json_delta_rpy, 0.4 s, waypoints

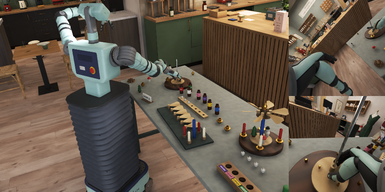R 629 -216 48, 46 -3 -89, 2 -100 5, 31, tips 13 17 105, 17 60 105, 4 60 105. L 502 379 453, 0 0 -100, -91 42 0, 81, tips 13 10 103, 18 -89 104, 3 -90 105. Base. Camera -1059 -1270 928, 68 58 -45, 60 -79 -10

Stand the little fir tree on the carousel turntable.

{"right": {"position": {"x": -1.7, "y": 0.0, "z": 1.7}, "grip": 0.37, "thumb": {"thumb_x": 0.1, "thumb_y": 0.6, "thumb_z": 0.0}, "index": {"index_x": 0.0, "index_y": 0.3, "index_z": 0.0}, "middle": {"middle_x": 0.0, "middle_y": -0.1, "middle_z": 0.0}}, "left": {"position": {"x": 0.1, "y": 0.1, "z": -0.1}, "rotation": {"roll": 0.1, "pitch": 0.0, "yaw": 0.0}}, "base": {"forward": -0.1, "left": 0.0, "turn_left": 0.0}}
